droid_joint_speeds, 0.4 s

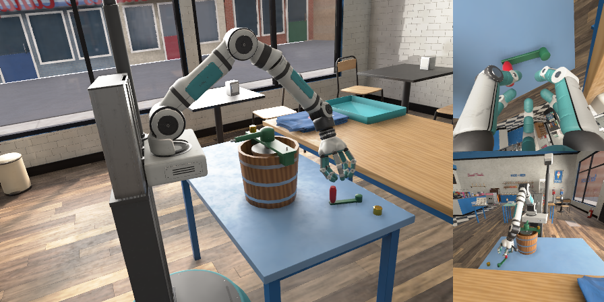R joints 0 45 94 -42 43 107, 659 -113 828, 10 -45 -89, 22 -86 46, 47, tips 0 -32 147, 29 -10 147, 18 25 147, -18 25 147, -30 -10 147. Torso joints 645. Base. Camera 38 -1109 1412, 18 91 -37, 97 -23 -10

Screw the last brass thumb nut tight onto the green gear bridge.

[0.32, 0.08, -0.19, 0.49, -0.29, -1.71, 0.74, 0.000, 0.004, -0.001, -0.006, 0.002, 0.000, -0.004, -0.004, 0.000, 0.004, -0.008, -0.001, 0.009, 0.003, -0.001, 0.000, 0.000, 0.000, 0.000]
